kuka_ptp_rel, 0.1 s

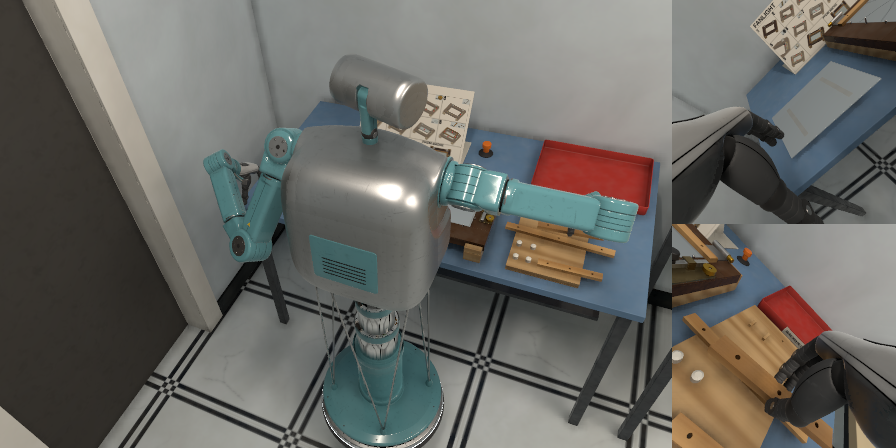R joints 41 91 -77 104 56 -17 33, 376 -486 141, 0 0 -100, 100 8 0, 18, tips 15 31 124, 21 64 125, 4 64 125. L joints -33 9 71 130 67 -89 -38, 151 490 196, 0 0 -100, -100 0 0, 96, tips 15 12 123, 21 -106 124, 4 -106 125. Torso joints 425. Base. Camera -904 -436 1401, 60 36 -72, 42 -90 -9

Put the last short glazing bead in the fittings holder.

R: PTP_REL {A1 -1.40, A2 -2.12, A3 -0.66, A4 -3.33, A5 -4.13, A6 2.03, A7 4.42}
R: GRIP(3.6)
